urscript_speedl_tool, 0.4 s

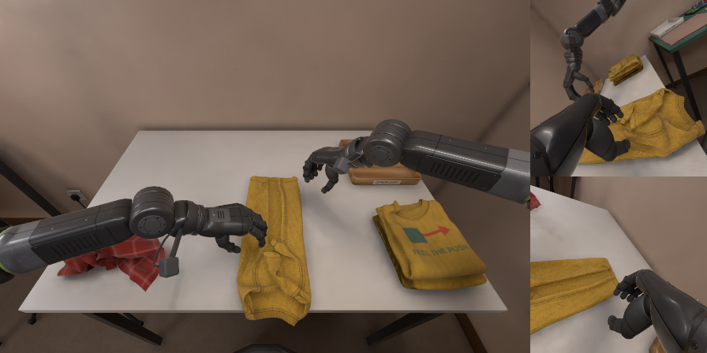R 139 454 415, -10 99 -3, -60 -4 80, 39, tips 13 19 123, 22 72 126, 3 74 125, -13 74 122, -27 76 109. L -38 482 248, 30 95 3, -92 30 -25, 41, tips 14 -18 124, 23 -75 127, 4 -74 126, -13 -74 122, -28 -75 109. Base. Head 0 42. Camera 1350, 0 72 70, 100 0 0

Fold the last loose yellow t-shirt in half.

speedl(in_tool([-0.023, 0.049, 0.013, 0.01, 0.06, 0.25]), a=5) # right
rq_move(149) # right
set_thumb([0.002, 0.000, 0.002]) # right
set_index([-0.002, -0.001, 0.000]) # right
set_middle([0.000, 0.000, 0.000]) # right
set_ring([0.000, 0.000, 0.000]) # right
set_little([0.000, 0.000, 0.000]) # right
speedl(in_tool([-0.152, -0.009, -0.053, -0.24, -0.01, -0.53]), a=5) # left
rq_move(145) # left
set_thumb([0.002, -0.003, 0.000]) # left
set_index([-0.003, 0.002, 0.001]) # left
set_middle([0.000, 0.000, 0.000]) # left
set_ring([0.000, 0.000, 0.000]) # left
set_little([0.001, -0.003, -0.001]) # left
set_base([0.000, 0.000, 0.000])
set_head([0.00, 0.00])
